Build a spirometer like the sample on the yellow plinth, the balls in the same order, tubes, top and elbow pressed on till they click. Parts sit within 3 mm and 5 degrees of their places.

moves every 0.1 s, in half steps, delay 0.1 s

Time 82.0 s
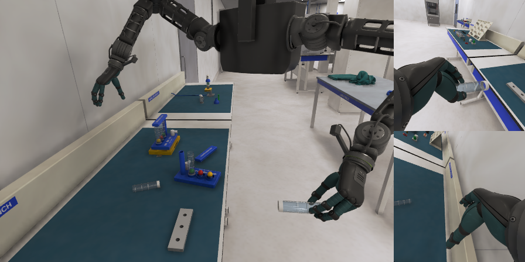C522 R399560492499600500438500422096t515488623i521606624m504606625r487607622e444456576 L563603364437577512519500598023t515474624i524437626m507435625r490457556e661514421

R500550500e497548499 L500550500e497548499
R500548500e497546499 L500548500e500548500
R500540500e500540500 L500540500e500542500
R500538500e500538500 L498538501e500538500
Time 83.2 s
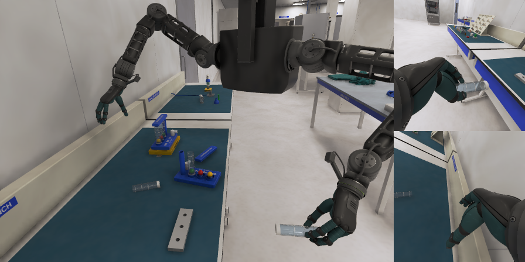C522 R399578492499600500438500422096t515488623i521606624m504606625r487607622e445475576 L563621364437577512519500598023t515474624i524437626m507435625r490457556e661533421

L497476502
L481470522499504498500
L464476543498510494500
L455482552497522488500
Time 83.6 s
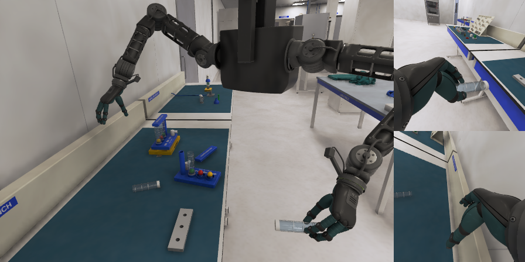C522 R399579492499600500438500422096t515488623i521606624m504606625r487607622e445475576 L561617366438577513520500598023t515474624i524437626m507435625r490457556e662531421

L454484550494534484500
L455484547492540481500
L454488550490546478500
L454488553486552476500
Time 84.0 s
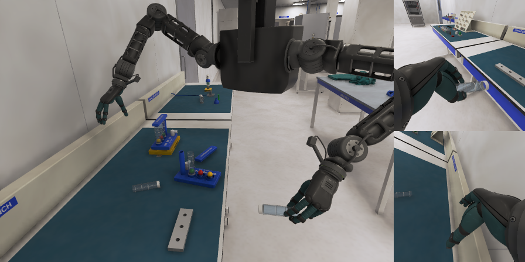C522 R399579492499600500438500422096t515488623i521606624m504606625r487607622e445475576 L553614376450584521540501592023t515474624i524437626m507435625r490457556e661532420

L454488553483558475500
L451486557479560476500e469514475
L450486558476560478500e462514472
L451488557473560482500
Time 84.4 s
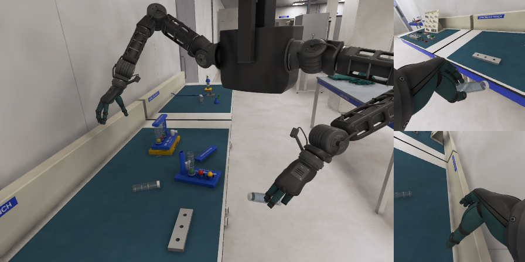C522 R399579492499600500438500422096t515488623i521606624m504606625r487607622e445475576 L544612388475593526573500569023t516474624i524437626m507435625r490457556e655535416

L452490558473560485500
L452488558469560487500
L454488560468560492500
L455490559468560495500
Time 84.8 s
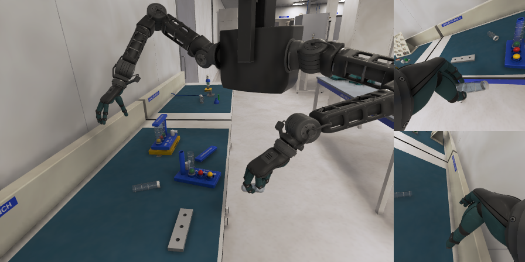C522 R399579492499600500438500422096t515488623i521606624m504606625r487607622e445475576 L534609400495599512595501531023t516474624i524437626m507435625r490457556e647539411

L456490561469560497500
L456488561469560501500
L456490561468560507500
L460492558468560510500e464506486
